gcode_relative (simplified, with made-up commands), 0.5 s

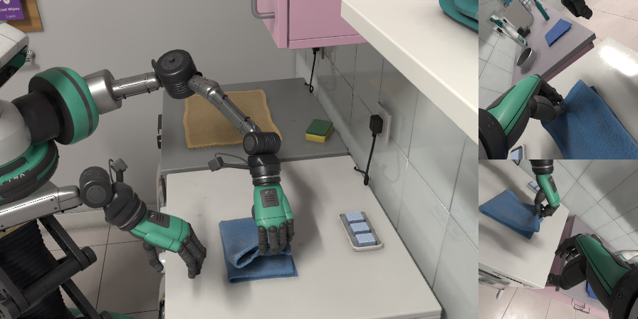R 605 37 146, 1 0 -100, 74 67 1, 44, tips 15 17 124, 21 76 125, 4 76 126, -13 77 122, -28 79 109. L 665 235 72, 0 0 -100, -72 70 0, 0, tips 15 -36 125, 22 -51 126, 3 -50 125, -12 -47 122, -28 -49 110. Camera 1142 -403 786, -55 65 -53, 78 62 -5

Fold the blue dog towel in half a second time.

T2 G91 G1 X-48.4 Y47.4 Z79.9 A-0.2 B-0.3 C-0.2 S0.0
